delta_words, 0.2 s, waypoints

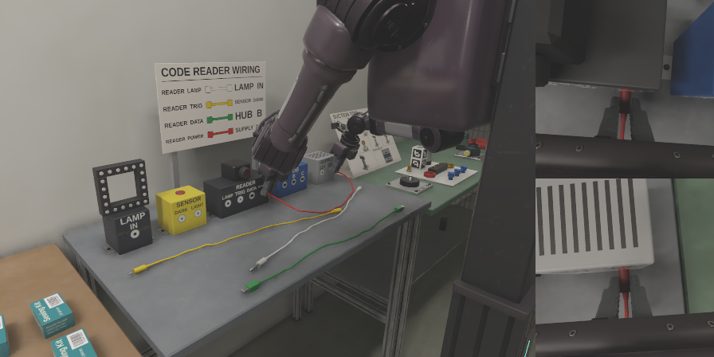R 264 422 1351, -28 91 30, 73 0 68, 13. L 1 422 1106, -28 91 30, 73 0 68, 13. Base. Camera 476, 0 32 95, 100 0 0

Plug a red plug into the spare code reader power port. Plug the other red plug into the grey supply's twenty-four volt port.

R right 1 up 3 tipaway 0 open 21 L right 0 tipaway 0 open 21 B500500500
